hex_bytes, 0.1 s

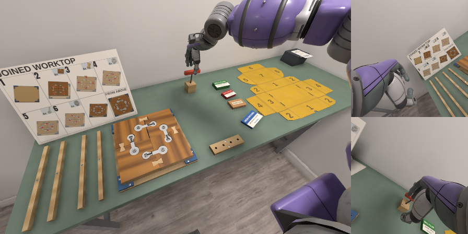R 73 300 547, -1 100 3, -33 -3 94, 50, tips 15 14 124, 21 79 125, 4 79 126, -12 79 122. L -495 96 77, 0 100 0, 38 0 -93, 12, tips 18 -28 106, 18 -66 108, 6 -43 74, -10 -40 65. Base. Head -22 49. Camera 504, 0 76 65, 100 0 0

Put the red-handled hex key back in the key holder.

8806DD7C880080080079C800800800800800800800800800800800800800800800800800800DF0800800800800800800800800800800800800800800800800800
